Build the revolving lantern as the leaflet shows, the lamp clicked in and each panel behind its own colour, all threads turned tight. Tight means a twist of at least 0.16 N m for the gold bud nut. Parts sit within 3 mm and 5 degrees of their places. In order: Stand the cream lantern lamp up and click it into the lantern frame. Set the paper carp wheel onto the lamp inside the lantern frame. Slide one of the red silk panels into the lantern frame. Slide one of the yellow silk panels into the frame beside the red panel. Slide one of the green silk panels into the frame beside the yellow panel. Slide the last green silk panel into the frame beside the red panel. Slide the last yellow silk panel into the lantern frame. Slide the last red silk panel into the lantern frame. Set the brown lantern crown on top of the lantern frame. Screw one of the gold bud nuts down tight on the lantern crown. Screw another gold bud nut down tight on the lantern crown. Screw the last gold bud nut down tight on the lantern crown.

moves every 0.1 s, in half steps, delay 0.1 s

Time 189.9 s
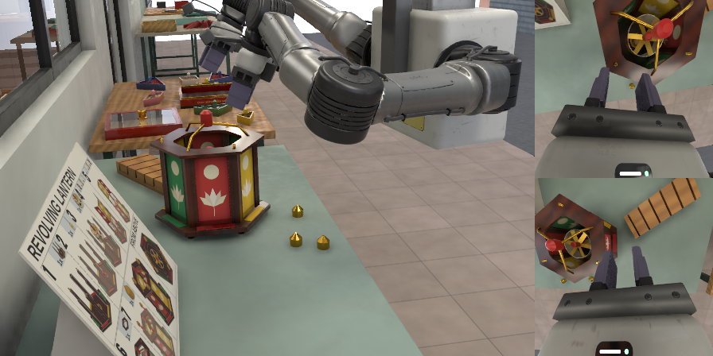C521 R459556602450585485470500595027e499510688 L482565540463593506516500599043e525548464

L582564434496496477500e559528438
L574578441496496477500
L560596452497496475500
L545606466497496475500
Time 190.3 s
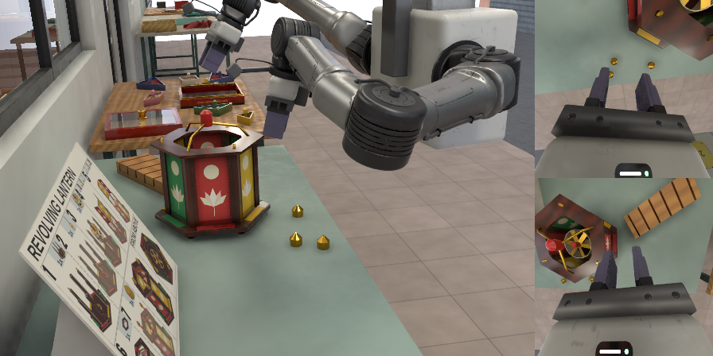C521 R459556602450585485470500595027e499510688 L499578525478598503514500599043e537555450

L530612479498496477500
L518614489497496481500
L509602496497498485500
L502584498498500489500
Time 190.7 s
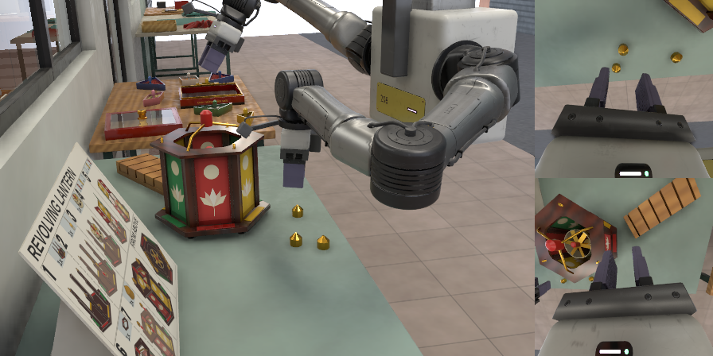C521 R459556602450585485470500596027e499510688 L507602520495600501511500599043e544568447

L500558500
L500536500500500498500
L500516500
hold
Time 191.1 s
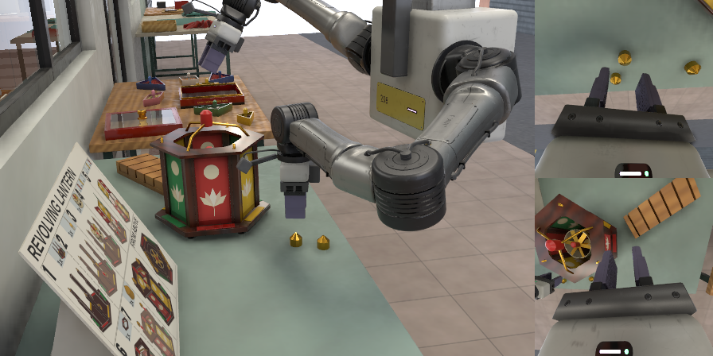C521 R459556602450585485470500596027e499510688 L507616520500600500511500599043e545575448

L500500500
hold
hold
L500520500
L498544502
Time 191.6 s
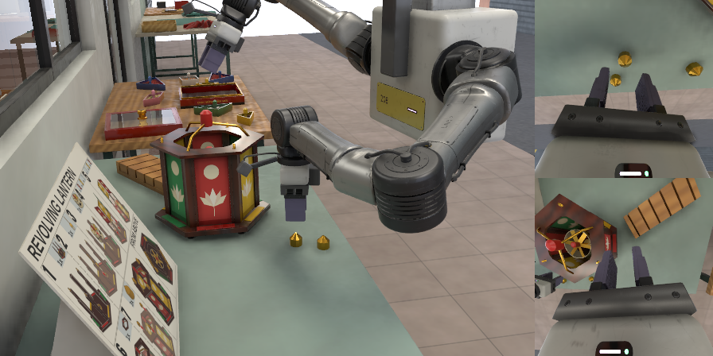C521 R459556602450585485470500596027e499510688 L507617520500600500511500599043e545576448

L499560504
L499562504e505524505
L500550502
L500534500
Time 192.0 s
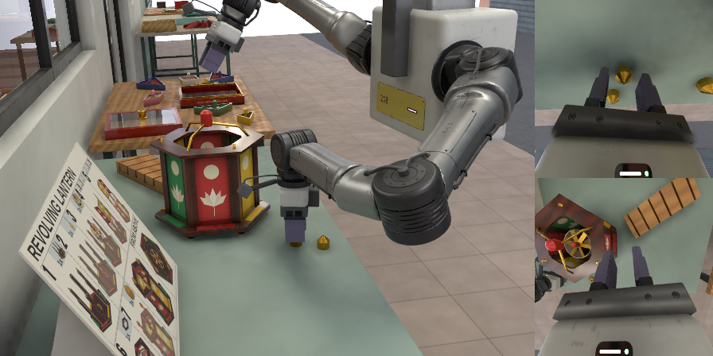C521 R459556602450585485470500596027e499510688 L507630521500600500511500599043e546581449

L500518498
L500506500500498500500
L500498500
L500498500500500500478
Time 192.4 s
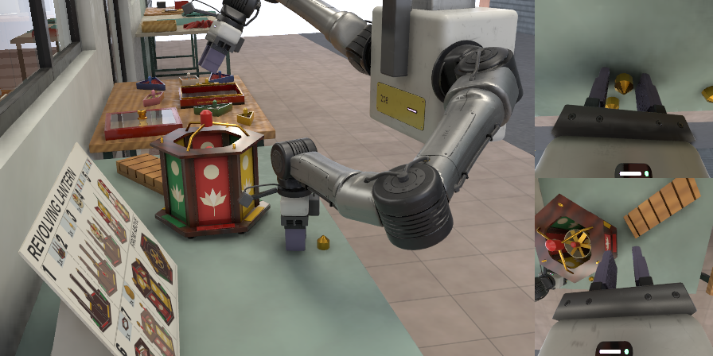C521 R459556602450585485470500596027e499510688 L507633521500600500510500600043e547583449

hold
hold
hold
hold
hold
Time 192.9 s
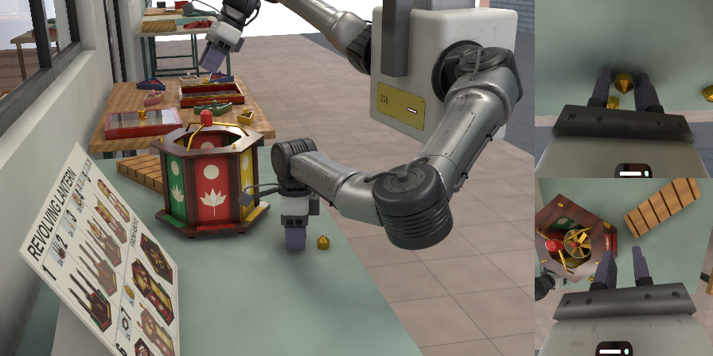C521 R459556602450585485470500596027e499510688 L507633520500600500510500600034e547583449

hold
hold
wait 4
L500480500
L500456500500498500500
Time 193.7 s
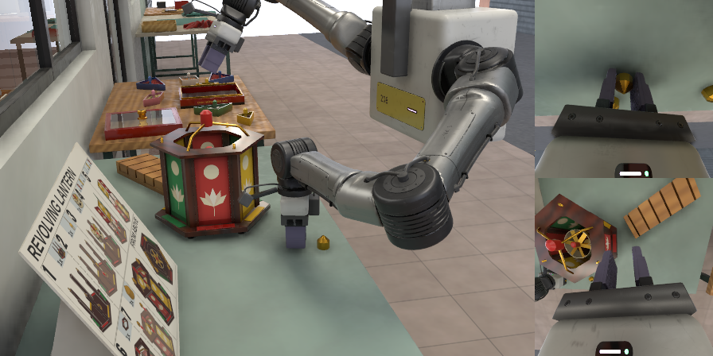C521 R459556602450585485470500596027e499510688 L507632520500600500510500600025e547583449

L498428500500492500500
L498406500500486500500
L491392504500480500500
L482388511500476500500
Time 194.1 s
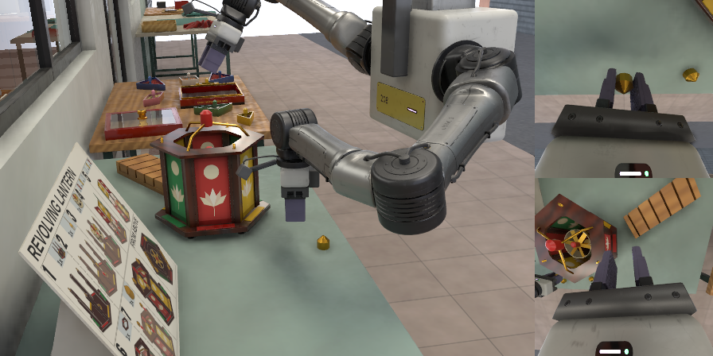C521 R459556602450585485470500595027e499510688 L507615520500600500502500600025e545577448

L468390520500474500500e455438520
L454394528500474498500e448414529
L440404535500476498500e443412540
Re500502502 L431412540500476500500e448408547
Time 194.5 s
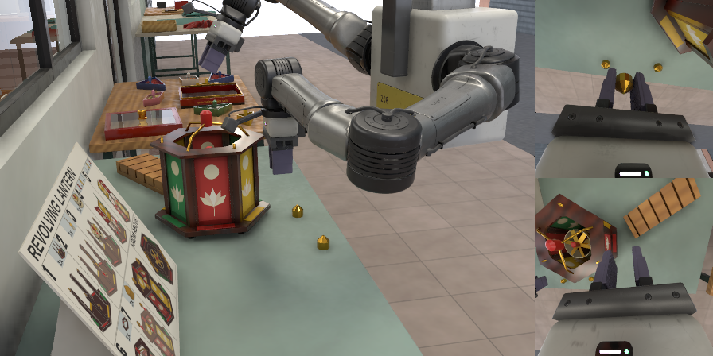C521 R459556602450585485470500596027e499510688 L499591525500600500483500599025e536562452

L428422545500476502500e451420552
Re502494498 L428430545500478502500e454440558
L438446539500482500500e464452552
L452460529502484500500e478450539
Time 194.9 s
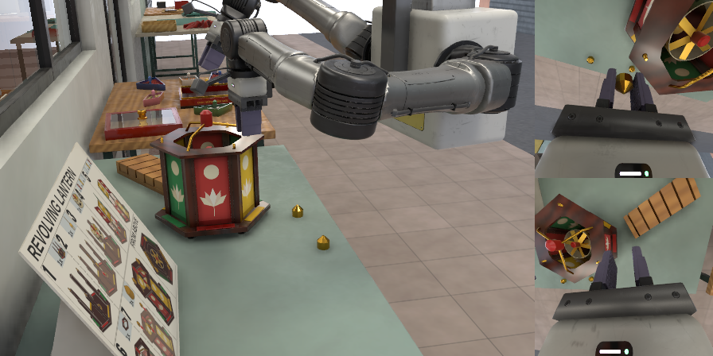C521 R459556602450585485470500596027e499510688 L483575535500600500467500594025e525546464

L468488518502488502500e487468526
L480514510500492502500
L491528504
L498528502
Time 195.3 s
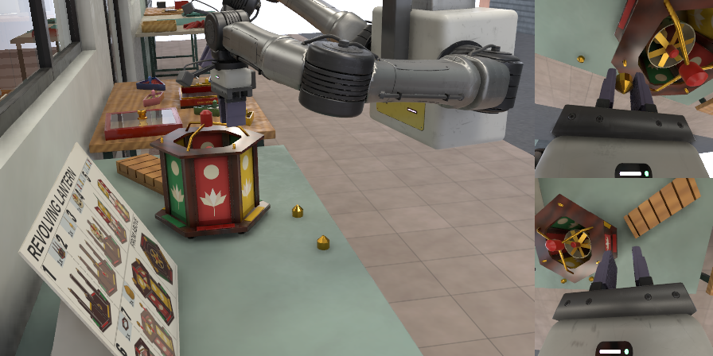C521 R459556602450585485470500596027e500509688 L477574538500600500459500591025e521539470

L500518500500500500500
hold
hold
hold
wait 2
